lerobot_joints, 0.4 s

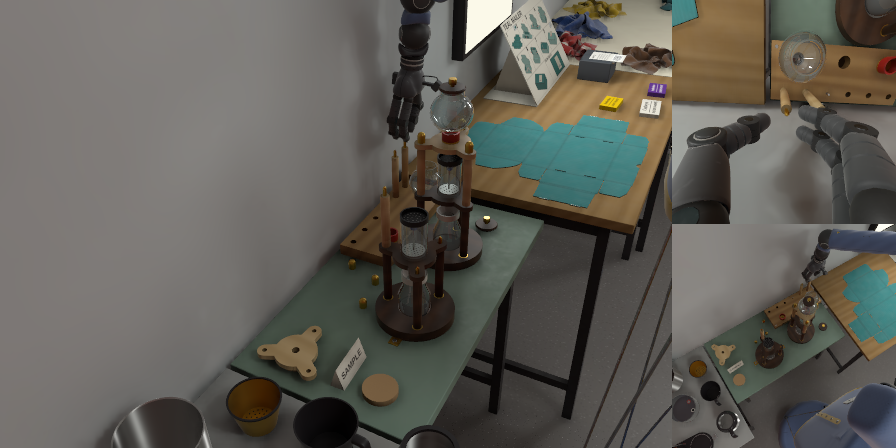R joints 89 49 -117 84 -58 1 37, 832 -446 167, 8 4 -100, 2 100 4, 35, tips 0 -29 177, 15 28 178, -15 28 178. Torso joints 935. Base. Camera 163 998 946, 44 -70 -56, -87 -50 -7
{"j1.pos": 89.5, "j2.pos": 49.1, "j3.pos": -116.6, "j4.pos": 84.3, "j5.pos": -58.1, "j6.pos": 1.0, "j7.pos": 37.0, "grip.pos": 23, "thumb_x.pos": 0.0, "thumb_y.pos": -29.5, "thumb_z.pos": 176.5, "index_x.pos": 15.2, "index_y.pos": 28.0, "index_z.pos": 177.7, "middle_x.pos": -15.2, "middle_y.pos": 27.9, "middle_z.pos": 178.2, "t1.pos": 935.2, "forward.pos": 0.0, "left.pos": 0.0, "turn_left.pos": 0.0}

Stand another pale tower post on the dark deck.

{"j1.pos": 86.8, "j2.pos": 48.3, "j3.pos": -116.3, "j4.pos": 82.1, "j5.pos": -56.0, "j6.pos": 1.0, "j7.pos": 36.1, "grip.pos": 16, "thumb_x.pos": 0.0, "thumb_y.pos": -22.7, "thumb_z.pos": 176.5, "index_x.pos": 15.2, "index_y.pos": 23.0, "index_z.pos": 177.7, "middle_x.pos": -15.2, "middle_y.pos": 21.0, "middle_z.pos": 178.2, "t1.pos": 935.1, "forward.pos": 0.0, "left.pos": 0.0, "turn_left.pos": 0.0}
